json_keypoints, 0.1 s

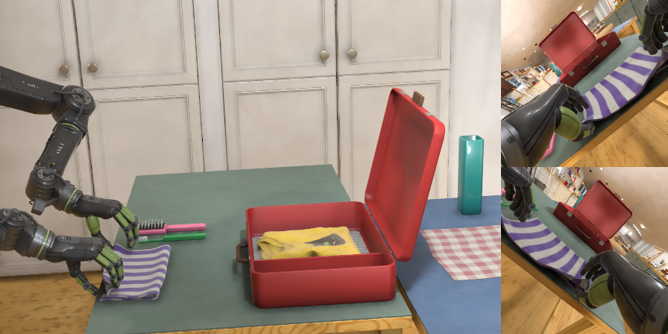R 411 -138 29, 38 5 -93, 91 16 38, 31, tips 15 24 124, 21 70 125, 4 69 126, -12 70 122, -28 72 109. L 420 68 29, 38 -5 -92, -91 16 -39, 30, tips 15 -24 124, 21 -69 125, 4 -70 125, -12 -70 122, -28 -72 109. Base. Camera 677 -1596 672, 2 96 -28, 100 -4 -5
{"right": {"points": [366.4, -144.1, 140.0, 388.3, -141.8, 19.3, 434.5, -133.9, 38.5], "thumb": [15.1, 24.0, 124.4], "index": [20.6, 69.8, 125.1], "middle": [3.6, 69.5, 125.7], "ring": [-12.4, 69.6, 121.5], "little": [-27.6, 72.0, 108.9]}, "left": {"points": [373.9, 74.0, 139.7, 397.0, 71.9, 19.4, 442.6, 63.8, 38.8], "thumb": [15.1, -24.2, 124.2], "index": [21.0, -69.2, 125.3], "middle": [3.8, -69.6, 125.2], "ring": [-12.4, -69.9, 121.6], "little": [-27.8, -71.7, 109.3]}, "base": [0.0, 0.0, 0.000]}

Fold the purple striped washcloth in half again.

{"right": {"points": [365.1, -144.7, 140.3, 386.0, -142.5, 19.5, 432.2, -134.6, 38.2], "thumb": [15.0, 24.2, 124.4], "index": [20.6, 70.2, 125.4], "middle": [3.6, 69.4, 125.7], "ring": [-12.4, 69.7, 121.5], "little": [-27.3, 72.1, 108.8]}, "left": {"points": [372.6, 73.4, 140.1, 394.5, 71.2, 19.5, 440.5, 63.1, 38.5], "thumb": [15.1, -24.3, 124.2], "index": [20.8, -69.9, 125.4], "middle": [3.8, -69.9, 125.7], "ring": [-12.0, -69.5, 121.2], "little": [-27.0, -72.1, 108.9]}, "base": [-0.1, 0.0, 0.000]}
